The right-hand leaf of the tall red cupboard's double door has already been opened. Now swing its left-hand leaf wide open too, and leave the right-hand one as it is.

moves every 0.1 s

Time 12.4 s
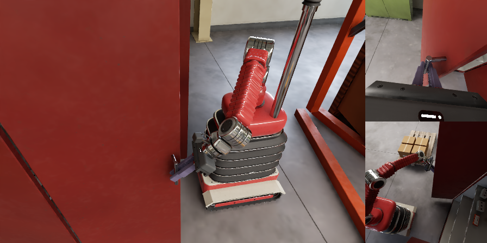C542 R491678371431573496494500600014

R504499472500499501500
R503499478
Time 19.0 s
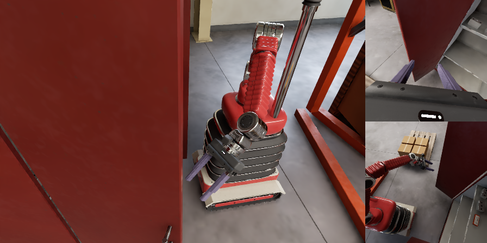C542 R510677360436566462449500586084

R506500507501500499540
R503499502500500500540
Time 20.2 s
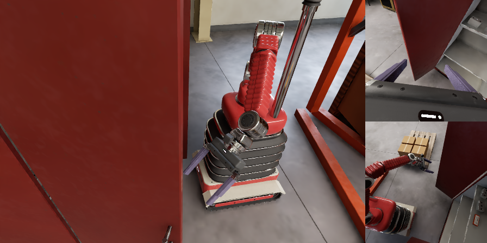C542 R511677361436567462449500586128

hold
hold
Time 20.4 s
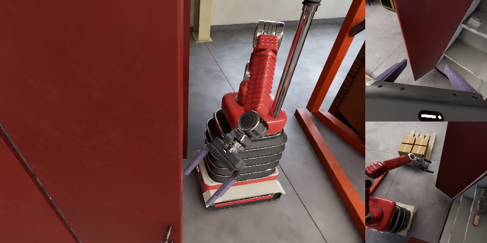C542 R511677361436567462449500586128

hold
hold
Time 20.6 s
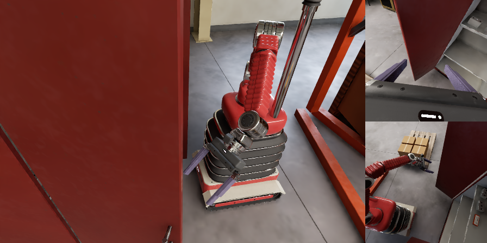C542 R511677361436567462449500586128

done
